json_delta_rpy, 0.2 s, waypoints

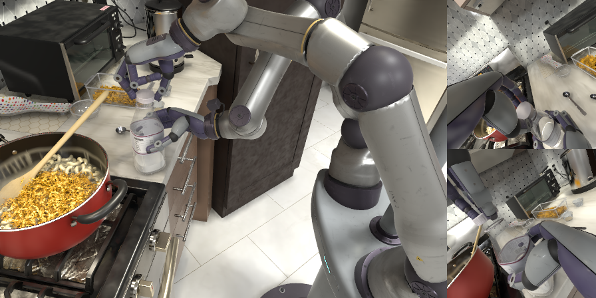R 591 -101 88, 82 46 -35, 49 -87 1, 61, tips 17 13 137, 26 91 138, 6 91 138, -15 91 134. L 583 -105 212, 17 0 -99, -99 -3 -17, 35, tips 17 -25 136, 25 -76 138, 5 -76 137, -11 -28 71. Camera 432 522 579, -3 -77 -64, -100 0 6

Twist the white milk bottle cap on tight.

{"right": {"position": {"x": -0.1, "y": 0.1, "z": 0.1}, "rotation": {"roll": 0.1, "pitch": 0.0, "yaw": 0.0}, "grip": 0.44, "thumb": {"thumb_x": 0.1, "thumb_y": 10.6, "thumb_z": -0.5}, "index": {"index_x": 0.0, "index_y": -4.0, "index_z": -0.1}, "middle": {"middle_x": 0.0, "middle_y": -5.4, "middle_z": -1.3}, "ring": {"ring_x": 0.0, "ring_y": -2.5, "ring_z": -0.1}}, "left": {"position": {"x": -1.1, "y": 0.6, "z": -1.0}, "rotation": {"roll": -1.6, "pitch": 0.6, "yaw": 0.0}, "grip": 0.19, "thumb": {"thumb_x": 0.7, "thumb_y": -9.7, "thumb_z": -1.8}, "index": {"index_x": 0.0, "index_y": 5.9, "index_z": -1.1}, "middle": {"middle_x": 0.0, "middle_y": 4.2, "middle_z": -0.9}, "ring": {"ring_x": 0.1, "ring_y": -0.3, "ring_z": -0.3}}}
